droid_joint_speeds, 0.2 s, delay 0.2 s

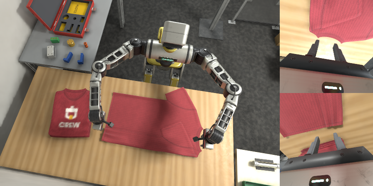R joints 103 41 -103 56 -79 91 -76, 569 -350 931, 0 0 -100, 100 0 0, 46. L joints 103 37 -103 60 -79 91 -67, 569 293 931, 0 0 -100, -100 0 0, 47. Torso joints 326. Base. Camera 774 -79 2104, -36 -5 -93, -17 99 1

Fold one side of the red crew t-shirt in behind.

[-0.01, -0.03, 0.00, -0.05, 0.00, 0.00, -0.02, 0.58, -0.01, -0.02, 0.00, -0.04, 0.00, 0.00, -0.02, 0.58, 0.000, -0.258, 0.000, -0.01]
